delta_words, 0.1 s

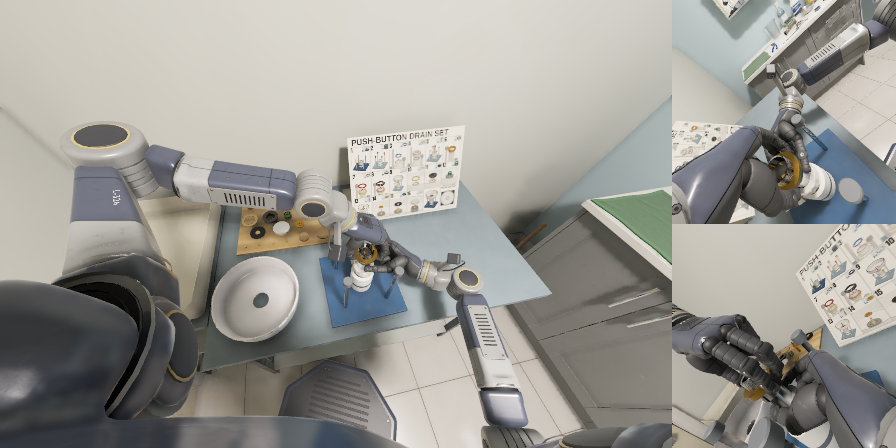R 80 525 289, -97 14 -20, -20 0 98, 14, tips 16 27 124, 16 66 125, 7 45 62, -10 43 56, -22 42 51. L 73 483 285, -1 100 0, -99 -1 -14, 46, tips 15 -17 124, 24 -77 125, 6 -79 125, -10 -41 57, -22 -41 52. Base. Head 13 52. Camera 663, 0 79 62, 100 0 0

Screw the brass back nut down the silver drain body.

R right 0 tipaway 0 close 14t506535486i505468486m500500500r500500500l501499500 L right 1 away 1 cw 16 tipright 1 close 15t500483497i499509499m500511498r500499499l500500500 B500500500
